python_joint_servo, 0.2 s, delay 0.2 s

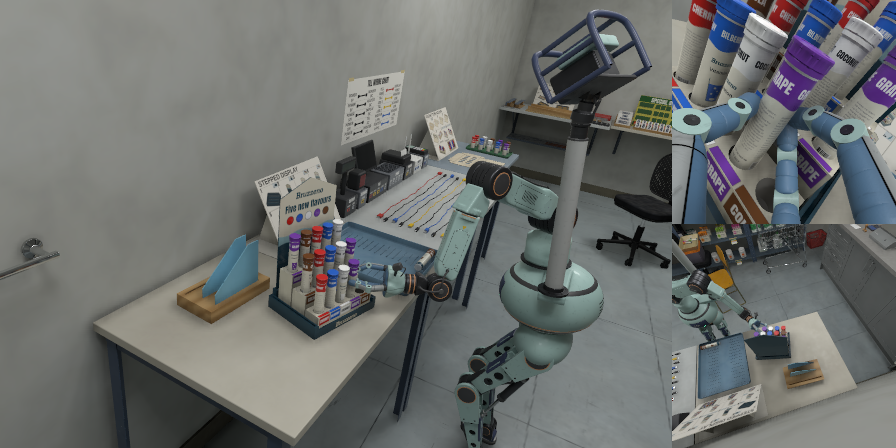R joints -61 56 100 -146 77 -107, 424 558 116, 89 46 0, 46 -89 0, 18, tips 0 -30 149, 7 8 147, -7 8 147. Torso joints 278. Base. Camera -80 1707 853, 41 -81 -41, -86 -49 11
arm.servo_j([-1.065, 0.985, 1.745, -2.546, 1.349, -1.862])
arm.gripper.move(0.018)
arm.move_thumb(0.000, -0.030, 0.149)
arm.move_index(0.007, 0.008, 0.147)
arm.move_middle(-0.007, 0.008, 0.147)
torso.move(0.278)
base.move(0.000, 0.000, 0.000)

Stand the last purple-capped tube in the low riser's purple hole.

arm.servo_j([-1.064, 0.995, 1.741, -2.548, 1.355, -1.857])
arm.gripper.move(0.003)
arm.move_thumb(0.000, -0.002, 0.137)
arm.move_index(0.004, -0.009, 0.142)
arm.move_middle(-0.002, -0.011, 0.140)
